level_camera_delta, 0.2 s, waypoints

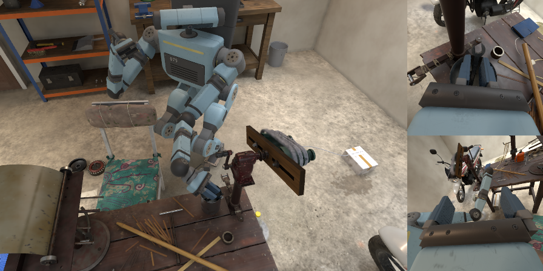R -333 559 1035, 53 7 -84, -82 27 -50, 94. L 46 856 488, 80 42 -43, -48 0 -88, 20. Camera 1731, 0 73 69, 100 0 0

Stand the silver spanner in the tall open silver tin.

R500500500 L459459522499500499574
